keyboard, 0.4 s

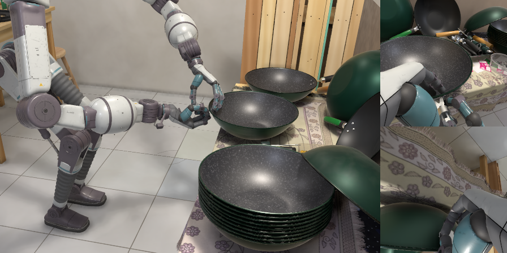R 90 714 1523, 91 -42 1, 38 82 42, 0, tips 23 47 133, 29 65 134, 9 56 93. L 57 695 1551, -25 81 -53, -95 -10 29, 69, tips 26 -29 153, 31 -116 155, 4 -122 155. Base. Camera 1347, 1 46 89, 100 -2 0

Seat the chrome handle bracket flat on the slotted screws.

R> z3 thumb -1 -7 1 index -1 7 1 L> x16 index -4 1 -1 middle 5 3 -1
